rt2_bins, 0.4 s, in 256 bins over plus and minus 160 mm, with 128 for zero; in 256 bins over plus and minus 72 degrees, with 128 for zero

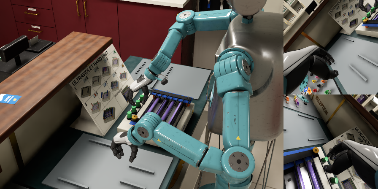R 466 58 154, 1 0 -100, 87 49 1, 29, tips 14 25 124, 23 68 125, 7 69 126. L 351 443 203, 1 0 -100, -99 17 -1, 29, tips 15 -25 124, 23 -69 125, 7 -69 125. Base. Camera -57 1240 1070, 33 -76 -56, -92 -38 -2

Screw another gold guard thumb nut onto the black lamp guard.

0 136 37 128 128 128 100 177 128 128 128 128 128 128 128 128 128 128 128 128 128 128 128 177 128 128 128 128 128 128 128 128 128 128 128 128
